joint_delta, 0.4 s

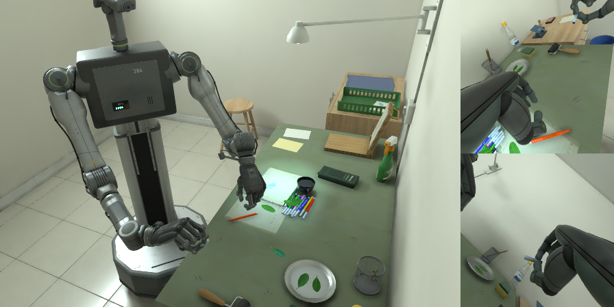R joints 40 -5 54 102 -41 -111, 816 96 941, 61 65 -45, 13 48 87, 0, tips 20 44 127, 23 63 129, 8 54 75, -12 52 67, -26 50 61. L joints 16 22 113 25 -94 24, 601 310 866, -8 -19 -98, -99 -9 10, 9, tips 21 -37 128, 21 -76 130, 8 -52 88, -12 -48 79, -25 -47 71. Torso joints 767. Camera 1549 -55 1738, -80 27 -53, 35 94 -5

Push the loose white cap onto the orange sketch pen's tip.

R479517461602465426500t503521487i505480486m500500500r500500500l501500500 L375424544368599352501t500500500i500500500m500500500r500500500l500500500
